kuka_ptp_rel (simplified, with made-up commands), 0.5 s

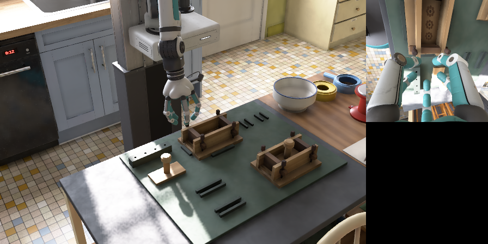R joints 28 19 138 26 14 0, 422 -161 144, 22 1 -98, 60 -79 13, 50, tips 0 -33 147, 31 -10 146, 19 26 147, -19 27 146, -31 -10 147. Torso joints 755. Base. Camera 1406 -825 956, -68 46 -57, 57 82 -2

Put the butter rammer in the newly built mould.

PTP_REL {A1 0.23, A2 1.07, A3 -0.37, A4 4.55, A5 -9.82, A6 25.22}
GRIP(50.1)
